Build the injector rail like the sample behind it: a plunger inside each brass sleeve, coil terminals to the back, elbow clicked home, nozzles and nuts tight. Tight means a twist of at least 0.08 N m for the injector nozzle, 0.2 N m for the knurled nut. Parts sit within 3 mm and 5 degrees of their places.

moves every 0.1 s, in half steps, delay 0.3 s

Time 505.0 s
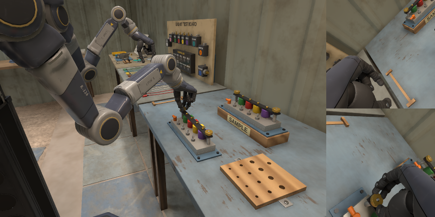C524 R516585441500600501571499570011t506534622i526560625m507560624r490540560l479537556e459560362 L478543495500600500401500484014t515474624i516433626m507457574r490460566l479461559e406549482

R506502499499544502500
R506502499500534500500
hold
hold
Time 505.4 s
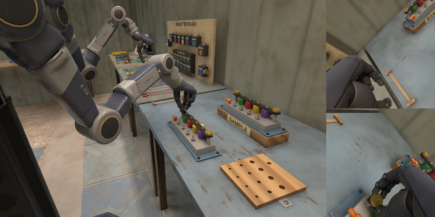C524 R516585441500600500582500557011t505534622i526559625m508560624r490540560l479537556e459559364 L478543495500600500401500484014t515474624i516433626m507457574r490460566l479461559e406549482

hold
R504502498499526502500
R504502498499548502500
R506502499499536502500
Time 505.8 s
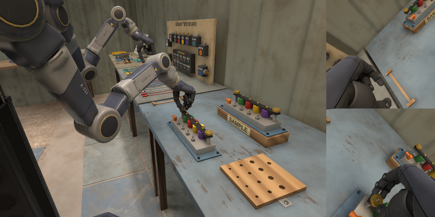C524 R517585441501600501585499553011t505534622i526559625m508560624r490540560l479537556e458559364 L478543495500600500401500484014t515474624i516433626m507457574r490460566l479461559e406549482

R504502498497514500500
R504502498
hold
R504502498499506502500
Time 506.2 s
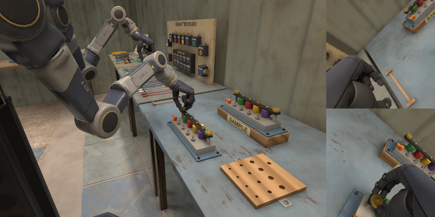C524 R516585441500600501594499533011t505534622i526559625m508560624r490540560l479537556e458558367 L478543495500600500401500484014t515474624i516433626m507457574r490460566l479461559e406549482

R504502498499528502500
R503502500499546502500
R498500506500532500500m499493497
Rt513520492i496485494m500498499
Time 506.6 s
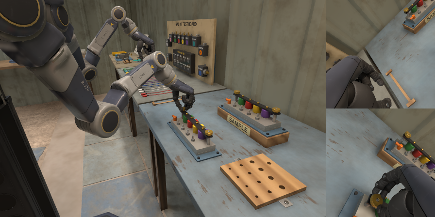C524 R517585440500600500597500524007t506536622i525560625m507557623r490540560l479537556e458557368 L478543495500600500401500484014t515474624i516433626m507457574r490460566l479461559e406549482

R500500507499502502500m500499500
Rt513518493m501500500
hold
Rt510513496i497488496
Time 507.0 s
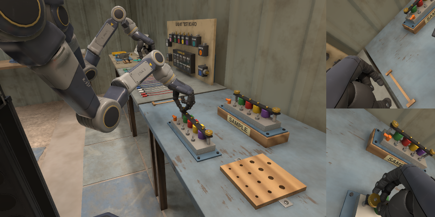C524 R517585440500600500600500509004t506538621i526560625m507554622r490540560l479537556e458556371 L478543495500600500401500484014t515474624i516433626m507457574r490460566l479461559e406549482

R499502512500496500500t504504499i499496499m499500500
Rt500499500i500501500
R498502513500492503500t500498500i500502500m500502500
R499502512500482503500t501497500i500503500m501504500
R499502512500450500500t502496500i500504500m501505500
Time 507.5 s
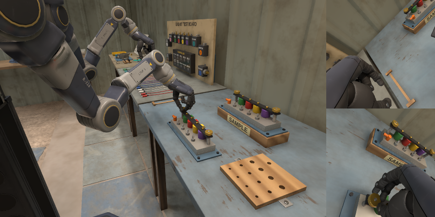C524 R517585440501600500600499510006t505537621i526561625m507555622r490540560l479537556e458556371 L478542495500600500401500484014t515474624i516433626m507457574r490460566l479461559e406549482

R499502512500416500500t506490502i499507500m500513503r500500502l500501501
R499500512502396501500t508490503i498505500m500516504r500501503l500501503
R498502509500390500500t507493503m500515504r500500504e534514448
R500504503500390500500t506497501m499504501r500501503l500501502e552504454
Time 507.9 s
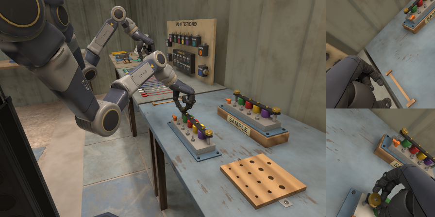C524 R517585440500600500591500542016t507532622i526565625m507559622r490540560l479537556e458559366 L478543495500600500401500484014t515474624i516433626m507457574r490460566l479461559e406549482

R503506500499394502500t503500500m500499500r500500502
R503504502502424501500r500500502l500501501
R502502504502466501500m500498500
hold
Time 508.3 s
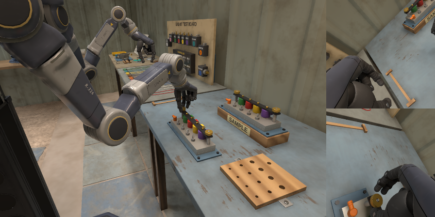C524 R517585441501600499533501594030t515525624i524568625m506571625r490541564l479538559e469558359 L478543495500600500401500484014t515474624i516433626m507457574r490460566l479461559e406550482

hold
R503506500
Rr500500501
Rt500504500i499495500m500495500
